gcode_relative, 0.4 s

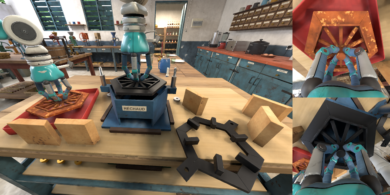R 478 71 157, 0 -1 -100, -100 -5 0, 14, tips 0 -17 121, 15 0 122, 0 11 122, -12 0 122. L 457 379 71, -1 1 -100, 51 -86 -1, 14, tips 0 14 123, 15 0 123, 0 -13 123, -12 0 122. Base. Head 6 32. Camera 167 9 272, 85 8 -53, 10 -100 0

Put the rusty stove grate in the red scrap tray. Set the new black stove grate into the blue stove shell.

T1 G91 G1 X-0.8 Y0.0 Z-14.4 A0.0 B0.0 C0.0 S0.0
T2 G91 G1 X-0.2 Y-0.7 Z-28.9 A0.0 B0.0 C0.0 S0.0
T2 M100 (thumb) 1.0 0.8 0.9
